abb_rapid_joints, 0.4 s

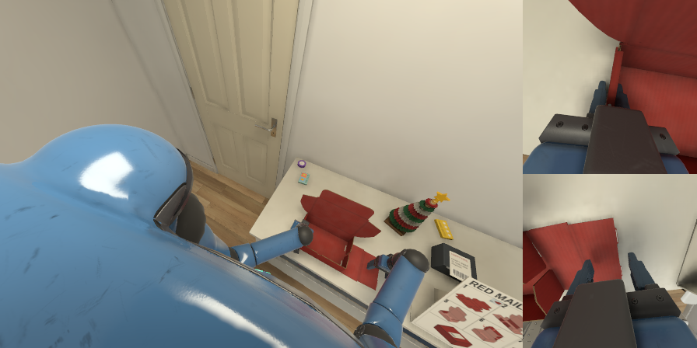R joints 12 11 77 0 -88 -19, 489 -301 39, 1 0 -100, 13 -99 0, 64. L joints -32 -2 84 -25 -63 45, 467 73 23, 49 14 -86, 12 -99 -10, 17. Torso joints 845. Base. Camera 81 45 913, 48 36 -80, 60 -80 0
T_ROB_R: MoveAbsJ [11.7,11.0,76.7,0.0,-87.6,-19.0], vmax, fine, tool0;
T_ROB_R: g_MoveTo 64.5;
T_ROB_L: MoveAbsJ [-31.8,-2.2,84.0,-25.2,-62.9,45.3], vmax, fine, tool0;
T_ROB_L: g_MoveTo 16.8;
Set_torso [845.1];
Set_base [0.0,0.0,0.0];

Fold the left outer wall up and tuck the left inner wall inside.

T_ROB_R: MoveAbsJ [11.7,12.5,74.0,0.0,-86.6,-18.9], vmax, fine, tool0;
T_ROB_L: MoveAbsJ [-32.7,-0.6,78.3,-29.7,-60.2,48.8], vmax, fine, tool0;
T_ROB_L: g_MoveTo 8.3;
Set_torso [843.6];
Set_base [0.1,0.0,0.0];
